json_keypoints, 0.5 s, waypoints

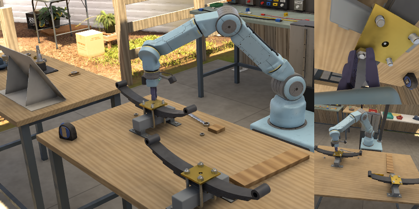R 528 -331 127, 0 -1 -100, 80 60 0, 16. Camera 1645 1115 824, -57 -73 -37, -77 64 -7
{"arm": {"points": [527.3, -330.3, 246.9, 513.5, -342.0, 126.9, 542.0, -320.4, 126.9]}}

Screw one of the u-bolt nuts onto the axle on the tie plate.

{"arm": {"points": [527.8, -338.0, 245.8, 516.4, -332.8, 125.7, 540.2, -344.1, 125.8]}}
